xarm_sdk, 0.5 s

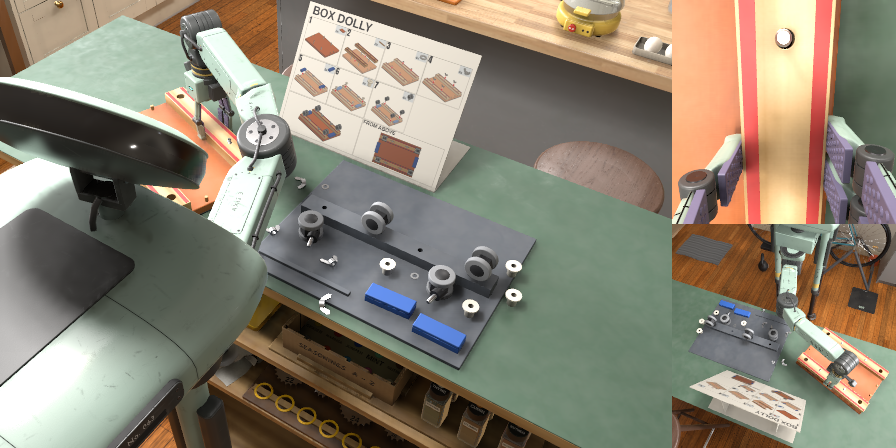R 759 393 928, 0 0 -100, 94 -34 0, 49. Base. Camera -216 -522 1894, 62 37 -69, 53 -85 2
arm.set_servo_cartesian([758.9, 392.6, 928.1, 180.0, -0.2, 69.9])
arm.set_gripper_position(349)
base.move(0.0, 0.0, 0.0)

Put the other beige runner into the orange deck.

arm.set_servo_cartesian([758.8, 392.3, 927.1, 179.9, -0.2, 69.9])
arm.set_gripper_position(457)
